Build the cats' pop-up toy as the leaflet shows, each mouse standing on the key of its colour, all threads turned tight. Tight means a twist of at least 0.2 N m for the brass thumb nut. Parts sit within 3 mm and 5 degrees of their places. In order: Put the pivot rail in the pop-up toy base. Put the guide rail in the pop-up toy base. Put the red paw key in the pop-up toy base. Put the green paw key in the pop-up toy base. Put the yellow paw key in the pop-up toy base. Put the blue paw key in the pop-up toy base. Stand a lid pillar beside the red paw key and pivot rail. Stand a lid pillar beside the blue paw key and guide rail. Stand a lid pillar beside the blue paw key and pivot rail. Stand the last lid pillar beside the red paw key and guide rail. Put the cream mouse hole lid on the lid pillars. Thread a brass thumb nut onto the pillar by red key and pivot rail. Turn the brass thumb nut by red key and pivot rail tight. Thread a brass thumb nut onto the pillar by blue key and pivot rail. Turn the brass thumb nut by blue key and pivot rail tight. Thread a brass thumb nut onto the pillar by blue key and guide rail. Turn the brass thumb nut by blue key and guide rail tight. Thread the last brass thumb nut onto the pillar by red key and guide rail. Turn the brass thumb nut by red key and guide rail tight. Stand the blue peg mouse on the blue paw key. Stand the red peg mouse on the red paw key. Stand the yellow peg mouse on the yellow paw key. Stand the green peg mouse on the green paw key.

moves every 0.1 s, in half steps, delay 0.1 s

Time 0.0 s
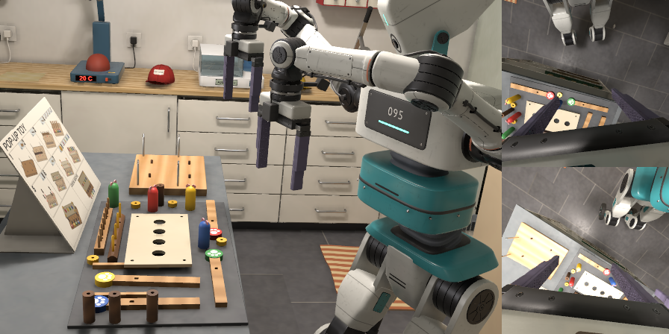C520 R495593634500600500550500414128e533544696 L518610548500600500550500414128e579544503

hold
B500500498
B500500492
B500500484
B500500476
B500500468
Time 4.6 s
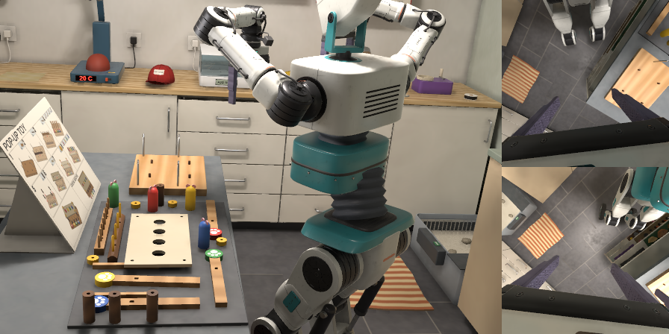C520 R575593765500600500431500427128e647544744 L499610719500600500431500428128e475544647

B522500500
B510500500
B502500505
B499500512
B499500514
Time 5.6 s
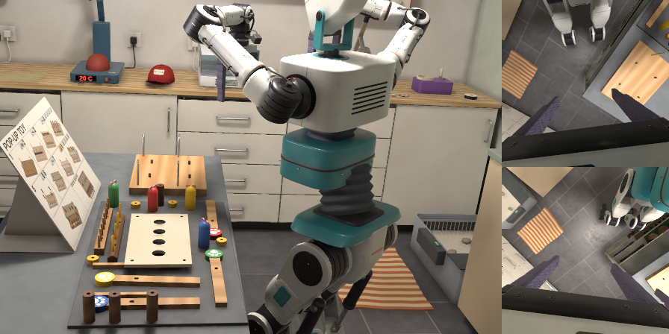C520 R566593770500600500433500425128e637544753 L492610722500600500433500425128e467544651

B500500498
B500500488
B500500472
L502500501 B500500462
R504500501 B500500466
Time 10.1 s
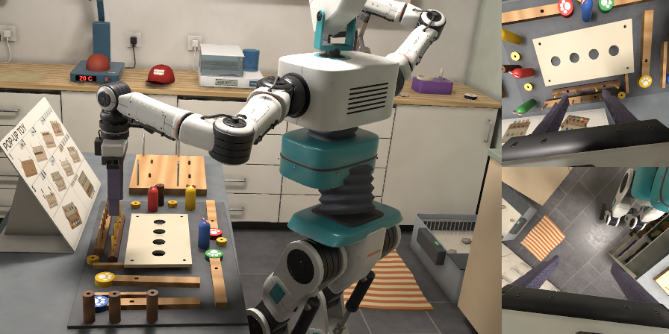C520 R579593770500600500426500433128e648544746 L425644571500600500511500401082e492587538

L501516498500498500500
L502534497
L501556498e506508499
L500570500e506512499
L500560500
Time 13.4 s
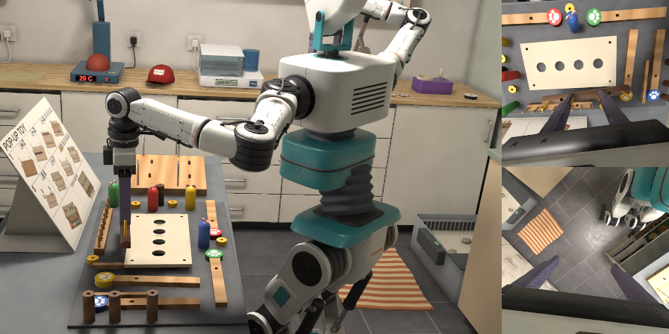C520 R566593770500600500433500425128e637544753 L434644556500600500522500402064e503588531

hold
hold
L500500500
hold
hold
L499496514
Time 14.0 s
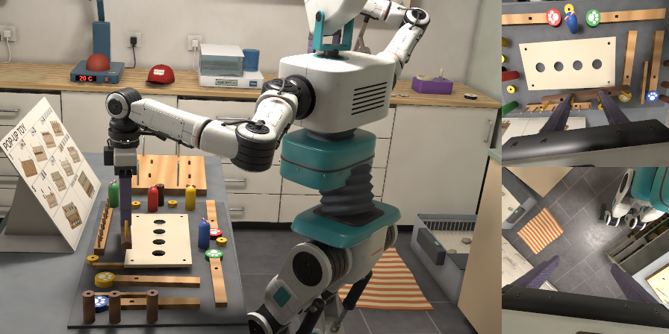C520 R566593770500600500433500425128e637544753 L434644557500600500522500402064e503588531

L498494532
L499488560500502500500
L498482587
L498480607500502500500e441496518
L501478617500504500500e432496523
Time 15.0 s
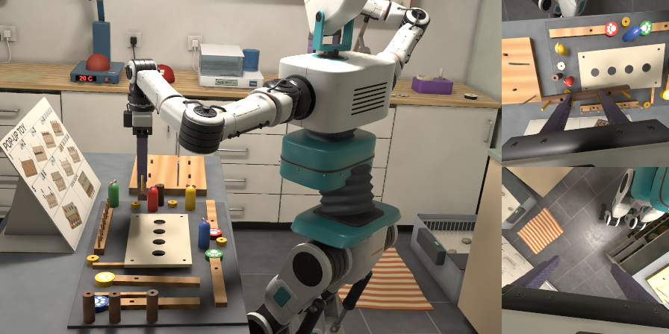C520 R566593770500600500433500425128e636544753 L436635606500600499518499402064e476584542

L521488620503502500500
L524488620501504498500
L527488619
L531488617502504501500
L534488617
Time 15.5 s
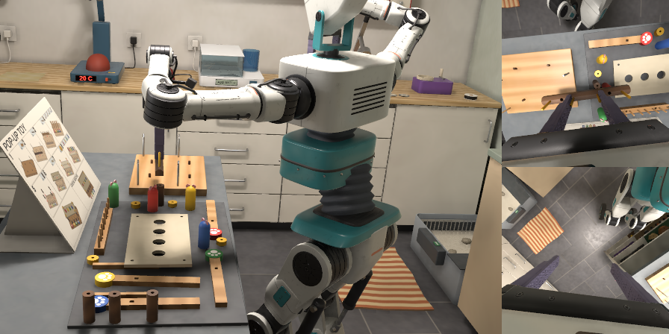C520 R566593770500600500433500425128e636544753 L442632639500600499515499401064e454578564

L536490617503502500500e455480607
L538494615503504500500e466478610
L541500607e475484607
L538508598e484492599
L533528578503502500500e492504579
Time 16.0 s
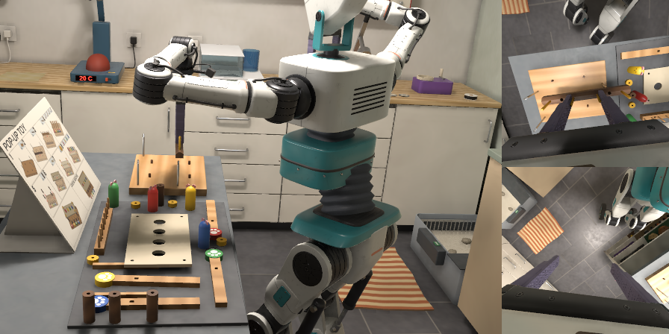C520 R566593770500600500433500425128e636544753 L453630670500600499512499401064e443573594

L524552557e496518558
L513572538503502500500e497528536
L509582525e498534522
L506566512e501526516
L502540504
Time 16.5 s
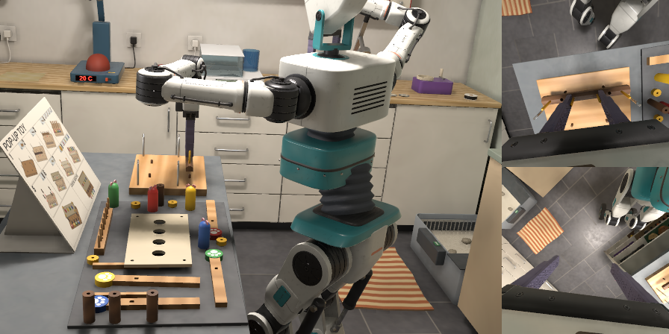C520 R566593770500600500433500425128e637544753 L459648683500600500511500401064e441578609

L502516501
L500506500
hold
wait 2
L500500500
L500504500
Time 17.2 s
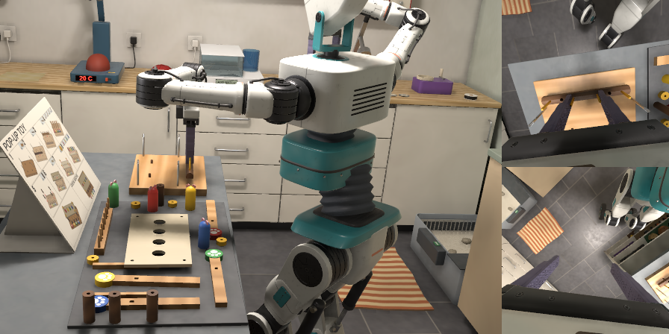C520 R566593770500600500433500425128e636544753 L459651683500600501511501401064e441580610

L500510500499502502500
L500510500
L502508501500500500500
L500508500
L498510499
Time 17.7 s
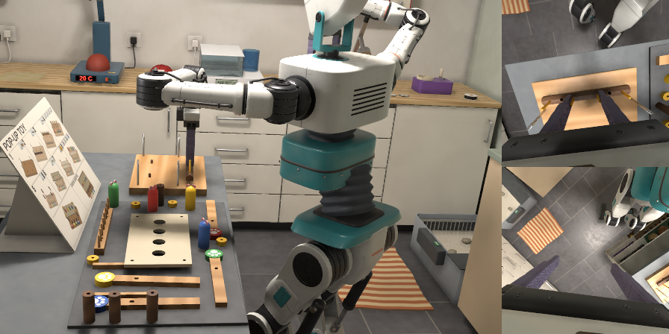C520 R566593770500600500433500425128e636544753 L459653683500600500510500401064e441581610

L498510499
L500510500
L500510500
L500508500
hold
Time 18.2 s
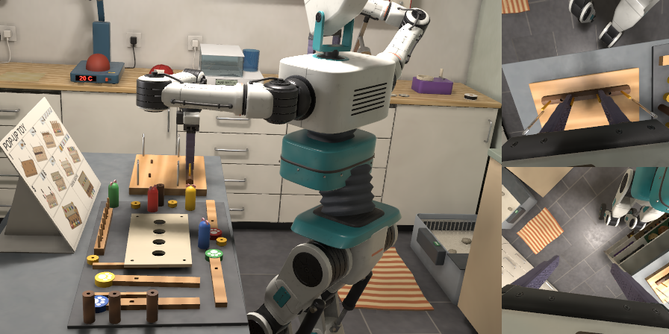C520 R566593770500600500433500425128e636544753 L459656683500600500510500401064e441583610

hold
L500500500
hold
hold
hold
L500500500500500500517
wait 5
L500496500
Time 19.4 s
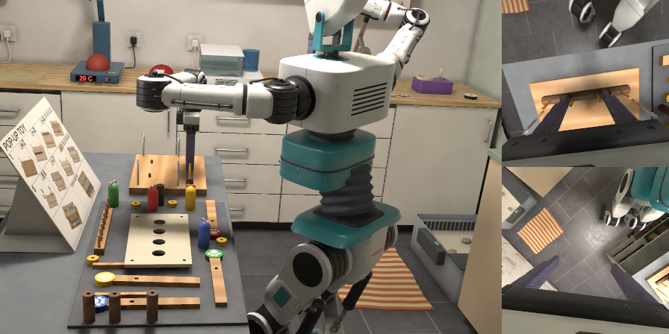C520 R566593770500600500433500425128e636544753 L459656683500600500510500401081e441583610

L500484500
L498466499
L496442495500498500500
L494428485500492500500
L487436465500484500500
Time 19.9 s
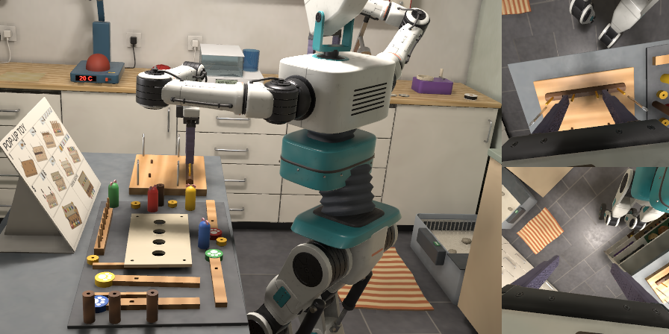C520 R566593770500600500433500425128e636544753 L459648683500600500511500401081e441579609

L475454440498474499500
L466468416498464499500
L460480401500458500500
L456492393500454500500
L454502389498452499500
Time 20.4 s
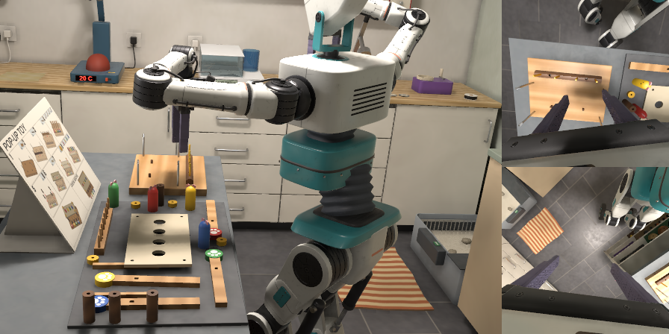C520 R566593770500600500433500425128e636544753 L451636664500600501538501407081e443576590

L454510389497452500500
L454512389497452500500
L454512389498452499500
L454512389500452500500
L456512387499452502500
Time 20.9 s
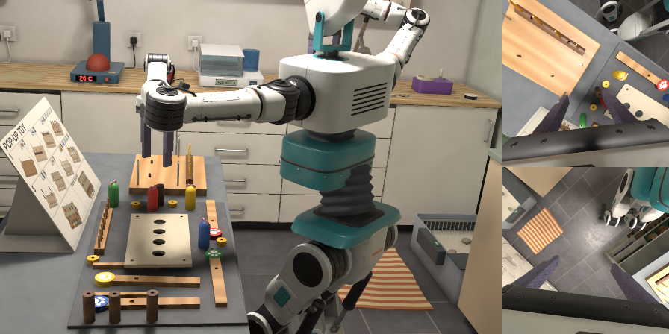C520 R566593770500600500433500425128e636544753 L438638634500600501575500434081e456580561

L456510387497450500500
L454510389498452499500
Re500500500 L454512389497452500500e552512459
L454512389499452502500e546514467
L457512396499454502500e538508474
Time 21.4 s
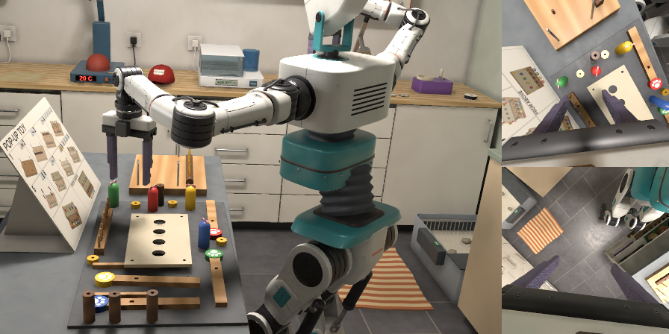C520 R566593770500600500433500425128e636544753 L426641602500600500597500476081e473583544

L462510408497460500500e525502484
L469508426499468502500e517504491
L479504451499478502500
L488502473499488502500
L494502488
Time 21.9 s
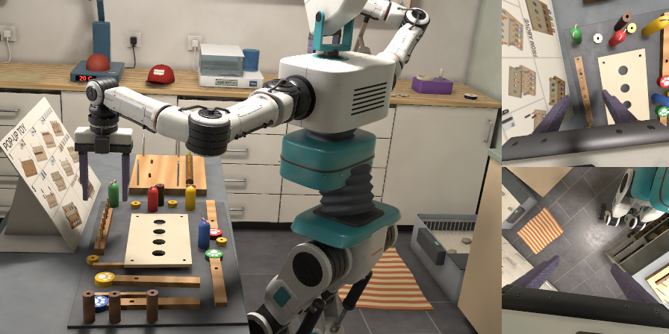C520 R566593770500600500433500425128e636544753 L417643580500600500599500510081e480584540

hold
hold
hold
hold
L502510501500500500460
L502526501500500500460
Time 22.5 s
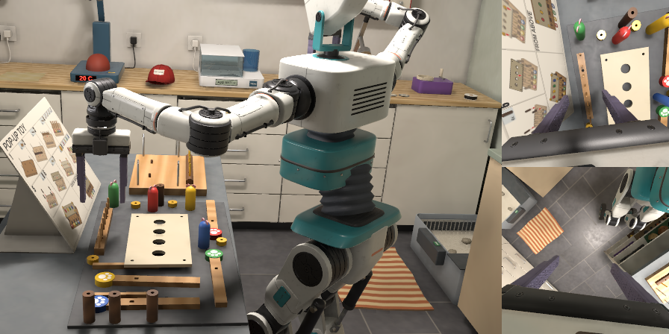C520 R566593770500600500433500425128e636544753 L416644578500600500599500512081e480584539

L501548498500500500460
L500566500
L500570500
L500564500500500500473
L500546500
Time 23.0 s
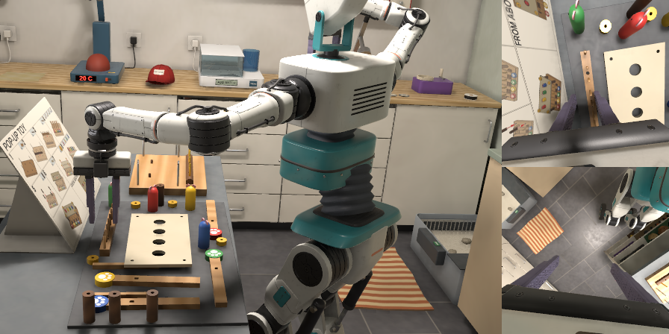C520 R566593770500600500433500425128e636544753 L416659578500600500599500512042e480584539

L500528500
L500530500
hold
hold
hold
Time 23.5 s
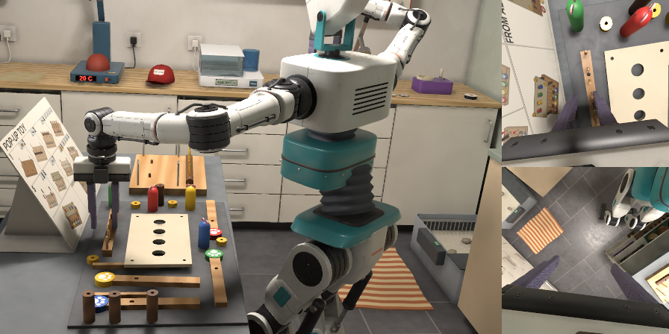C520 R566593770500600500433500425128e636544753 L417661578501600500599499512039e479583540

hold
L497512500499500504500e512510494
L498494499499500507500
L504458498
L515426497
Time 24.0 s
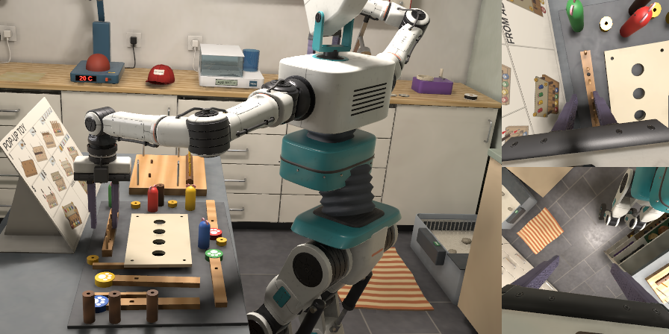C520 R566593770500600500433500426128e636544753 L416660578500600500599500512038e480585540

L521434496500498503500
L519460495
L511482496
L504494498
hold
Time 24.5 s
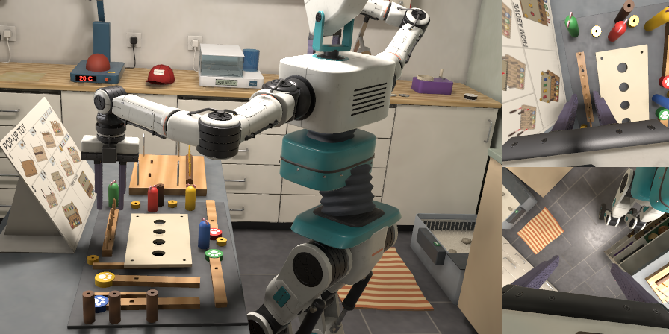C520 R566593770500600500433500425128e636544753 L421647577498600500599502513038e485585537

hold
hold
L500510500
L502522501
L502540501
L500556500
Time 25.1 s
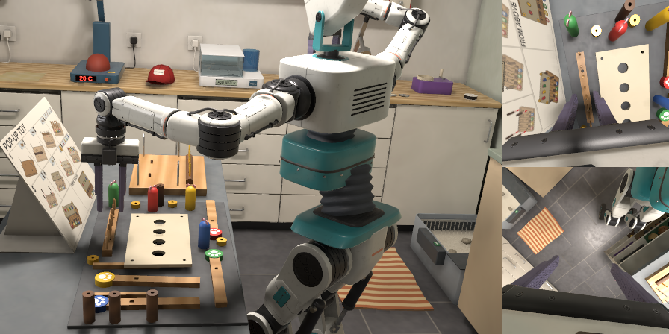C520 R566593770500600500433500425128e636544753 L421650577498600500599502513038e485584537

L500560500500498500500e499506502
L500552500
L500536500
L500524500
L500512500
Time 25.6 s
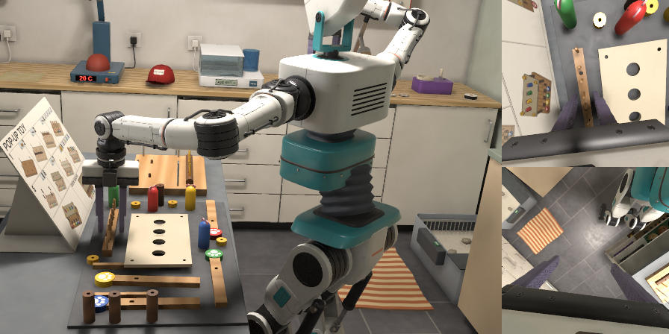C520 R566593770500600500433500425128e636544753 L421663577499600500599501513038e484585537

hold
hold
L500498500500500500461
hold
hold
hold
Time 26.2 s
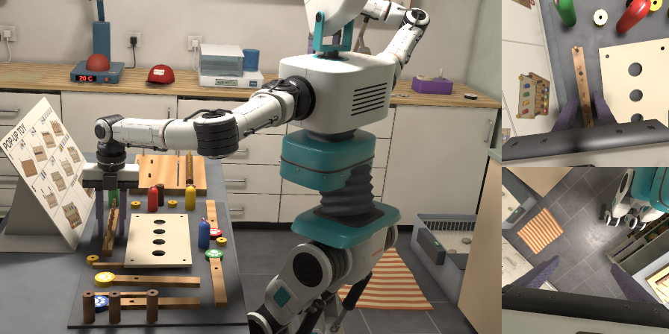C520 R566593770500600500433500425128e636544753 L421665577499600500599501513038e484585537

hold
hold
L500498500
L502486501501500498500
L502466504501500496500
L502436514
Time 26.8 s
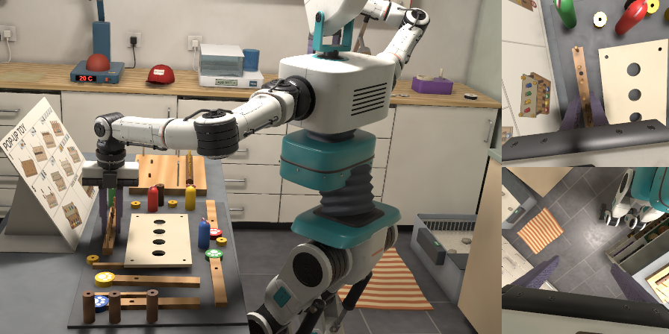C520 R566593770500600500433500425128e636544753 L421663578499600500599501514021e484585537

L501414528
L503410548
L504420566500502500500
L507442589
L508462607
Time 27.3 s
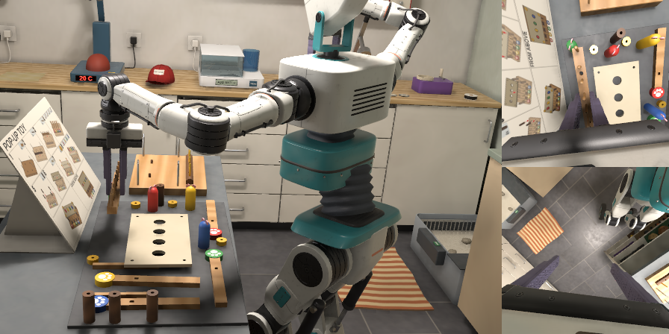C520 R566593770500600500433500425128e636544753 L422641590500600500599500513021e479583540

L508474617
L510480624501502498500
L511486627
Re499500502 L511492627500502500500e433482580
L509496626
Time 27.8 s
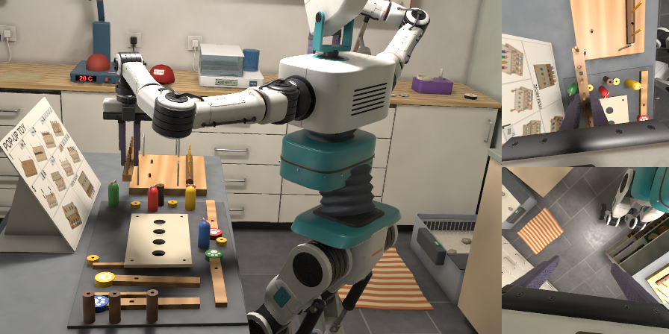C520 R566593770500600500433500425128e636544753 L425635624501600500599499512021e460581556

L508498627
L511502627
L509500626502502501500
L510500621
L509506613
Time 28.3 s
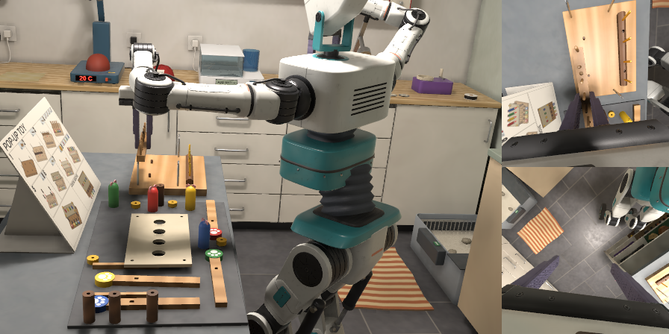C520 R566593770500600500433500425128e636544753 L428635659501600499599500511021e445577584

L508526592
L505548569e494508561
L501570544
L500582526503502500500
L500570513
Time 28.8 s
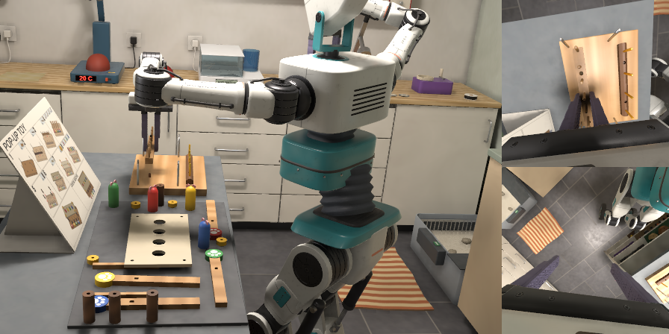C520 R566593770500600500433500425128e636544753 L429647679501600499599500511021e441579605

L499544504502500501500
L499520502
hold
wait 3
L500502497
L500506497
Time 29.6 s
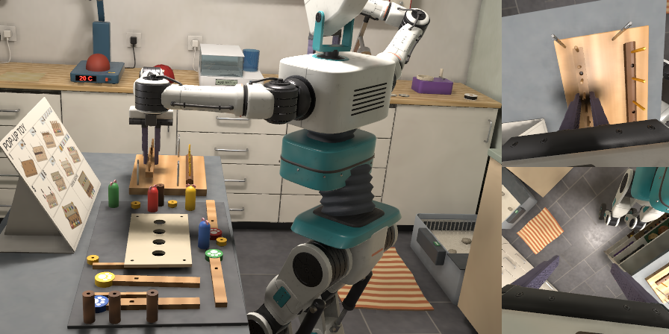C520 R566593770500600500433500425128e636544753 L429655680500600500599500510021e441583606

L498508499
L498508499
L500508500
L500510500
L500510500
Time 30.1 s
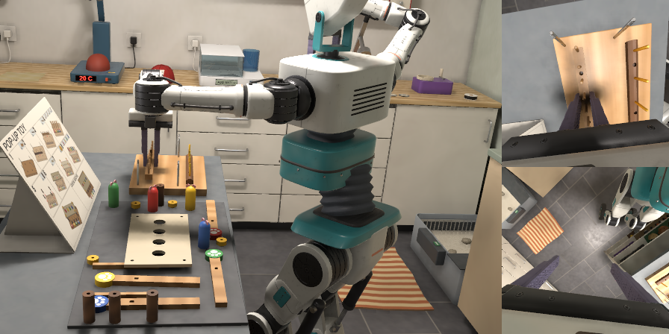C520 R566593770500600500433500425128e636544753 L429657680500600500599500510021e441584606

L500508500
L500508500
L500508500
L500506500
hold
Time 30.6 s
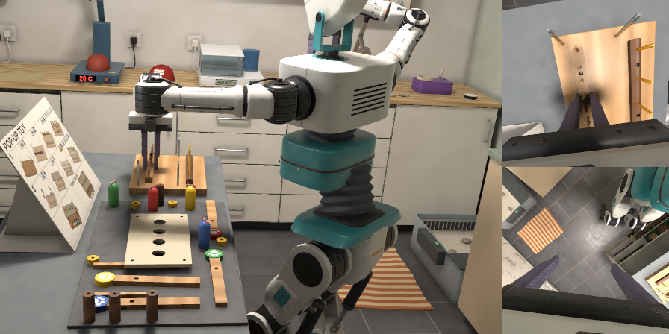C520 R566593770500600500433500425128e636544753 L429660680500600500599500510021e441585606

hold
L500504500500500500517
hold
hold
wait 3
L500494500
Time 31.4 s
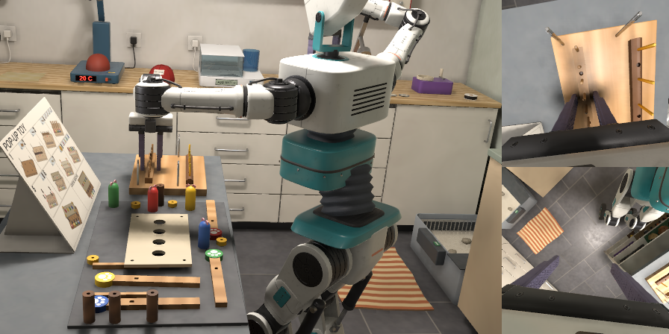C520 R566593770500600500433500425128e636544753 L429661680500600500599500510038e441585606

L500482500
L500460500
L500436500
L500422500
L500418500
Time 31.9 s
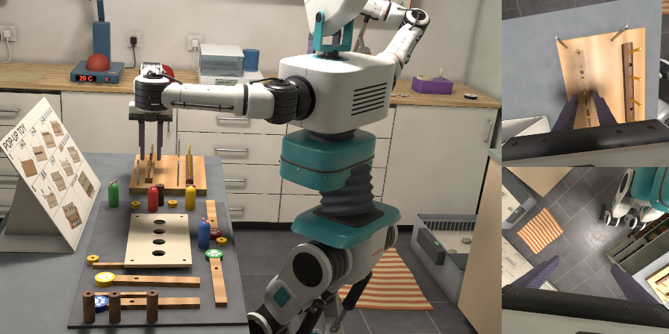C520 R566593770500600500433500425128e636544753 L429650680500600500599500510038e441582606

L500432500
L500454500
L500476500
hold
hold
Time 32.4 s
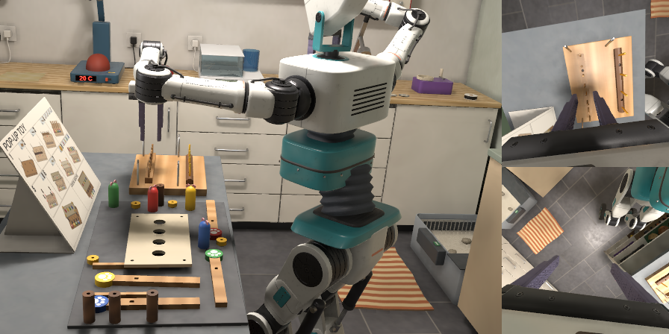C520 R566593770500600500433500425128e636544753 L429636680500600500599500510038e441576606

hold
B500500504
L500500500 B500500514
B500500529
R498500499 L498500496 B500500544
B500500556
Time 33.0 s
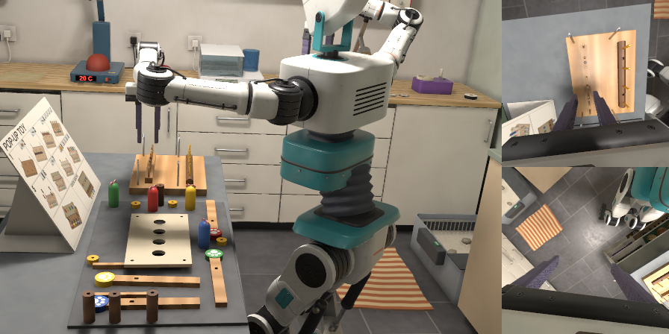C520 R558593770500600500438500421128e631544756 L427636671500600500599500516038e443576601

R497500500 B500500564
R497500500 B500500568
B500500569
L501500498 B500500566
B500500560
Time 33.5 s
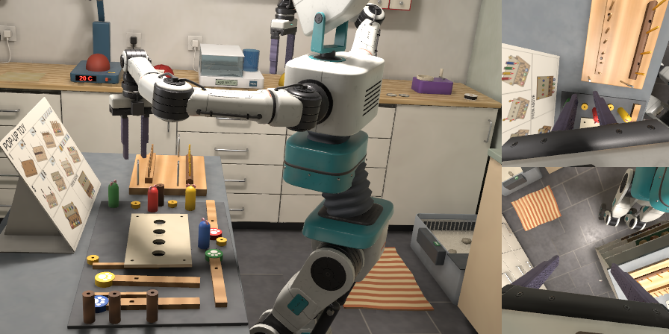C520 R526593763500600500460500408128e602544768 L425636635500600500591500540038e457576571

L500500500 B500500550
B500500538
R502500501 L500500503 B500500523
B500500509
R503500502 L499500504
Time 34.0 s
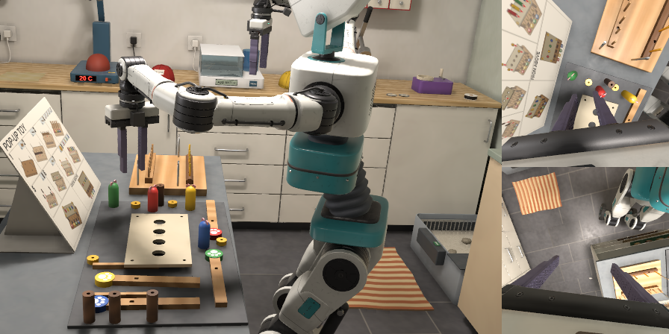C520 R509593755500600500474500403128e580544772 L427636613500600500584500554038e471576553

hold
L500500500
hold
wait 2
L512502497500504500500
L532504492500508500500
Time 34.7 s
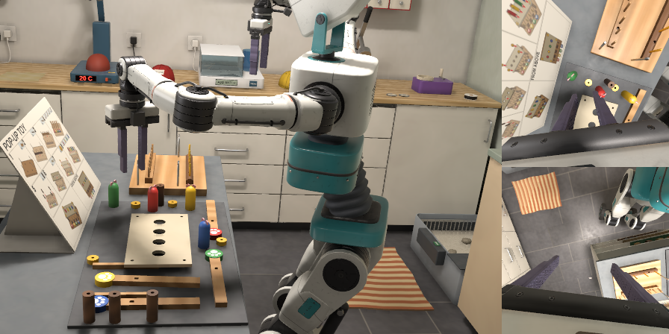C520 R509593756500600500474500404128e580544772 L427636614500600500584500554038e471576553

L561508486500514500500
L585512482500520500500
L604514477500524500500
L616516474500528497500
L622516473500528497500
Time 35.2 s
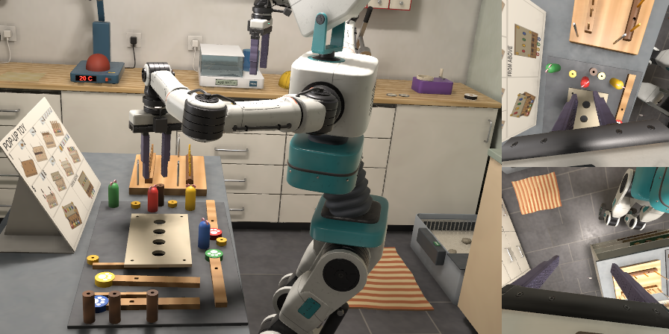C520 R509593756500600500474500404128e580544772 L446639610499600500592501540038e478578542

L619516473500528497500
L611514474500526497500e545502454
L596512478500524497500e538496467
L569510485500518497500e526498480
L542506492500510497500e514502488
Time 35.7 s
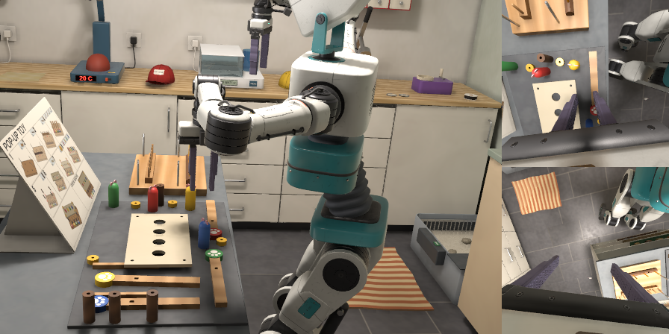C520 R509593756500600500474500404128e580544772 L476643602499600500599501516038e491579529

L518502496
L506502499
hold
L500500500
hold
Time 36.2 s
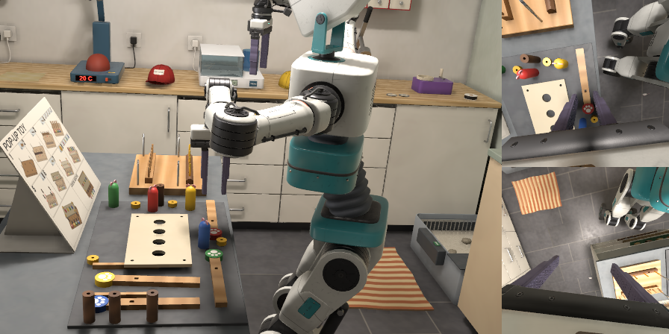C520 R509593756500600500474500404128e580544772 L482644601500600500599500511038e493580527

hold
L499512502
L499526502500502500500
L500548503
L500568503
L499572502
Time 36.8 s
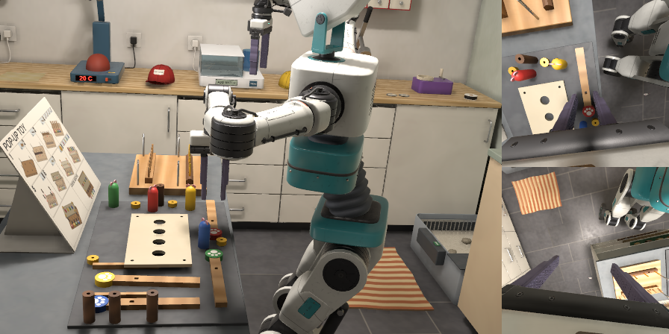C520 R509593756500600500474500404128e580544772 L482650602500600500599500510038e492582527

L500564500
L500546500
L500528500
L500512500
hold
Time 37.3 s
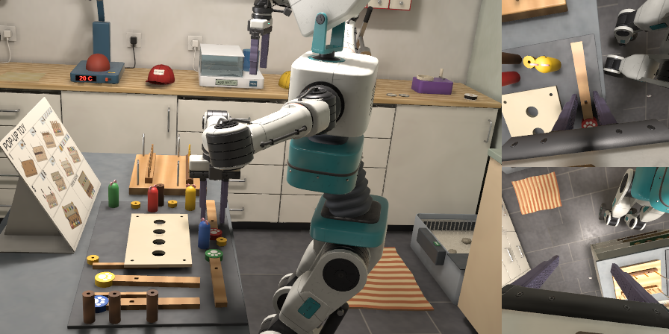C520 R509593756500600500474500404128e580544772 L482665602500600500599500510038e491587528

L500500500
hold
L500500500500500500462
hold
hold
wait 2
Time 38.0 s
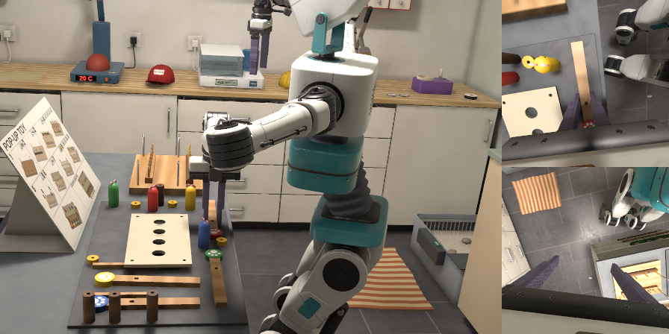C520 R509593756500600500474500404128e580544772 L482665602500600500599500510023e491587528

hold
L500498500
L500484500
L498466503500496500500
L495440514500490500500
L490416525500482500500
Re500500500 L485406539500472500500e462462533
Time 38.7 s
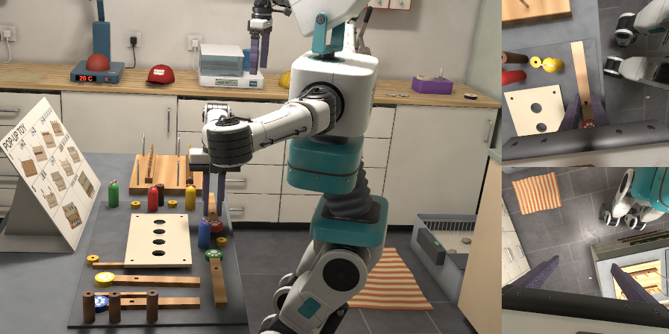C520 R509593756500600500474500404128e580544772 L481658603500600500599500514023e491585529

L480412553500460500500e451458548
L473430568500448500500e441464566
L468452581500438497500e438472581
L460472598500426500500e437474598
L454486611502414501500
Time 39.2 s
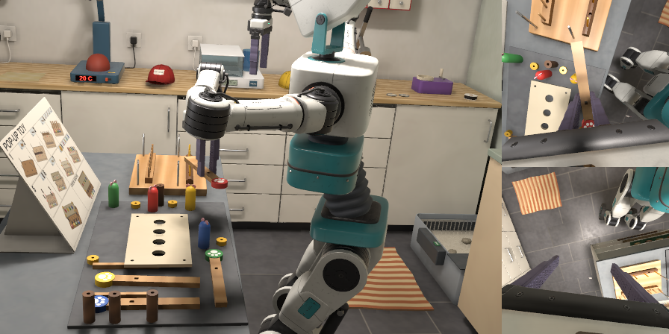C520 R509593756500600500474500404128e580544772 L475637619501600500584500554023e477575545

L452494617502410501500
L454500616500412503500
L458502604500420503500
L463506587502432504500
L471522564503448502500
